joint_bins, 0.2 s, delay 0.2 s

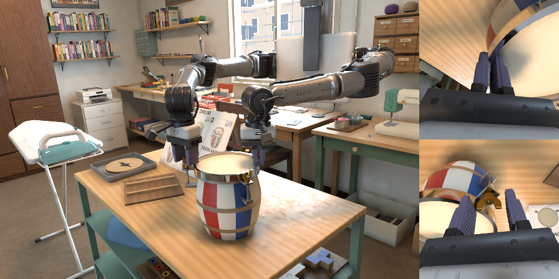R joints 94 20 -111 45 -73 79 40, 710 -241 225, 0 0 -100, -30 -96 0, 46. L joints 87 -2 -93 50 90 -86 -107, 636 -45 215, -1 0 -100, 35 -94 0, 8. Torso joints 395. Base. Camera 1431 232 536, -84 -46 -29, -46 89 -7

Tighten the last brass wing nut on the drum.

126 129 134 129 123 130 39 20 128 128 128 128 128 128 128 0 128 128 128 128
